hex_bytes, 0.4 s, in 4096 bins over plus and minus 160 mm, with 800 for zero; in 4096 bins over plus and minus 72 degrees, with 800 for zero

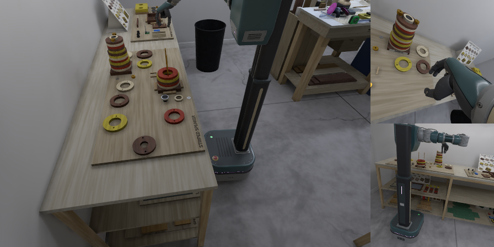R -139 464 1323, -2 100 2, -93 -3 36, 43, tips 15 18 124, 24 75 126, 6 76 125, -10 40 66, -21 39 59. Base. Camera 1584, -1 71 70, 100 1 0

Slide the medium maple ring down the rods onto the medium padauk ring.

8ACC65AE281480B79E8D9800800800800800800800800800800800800800800800800800800
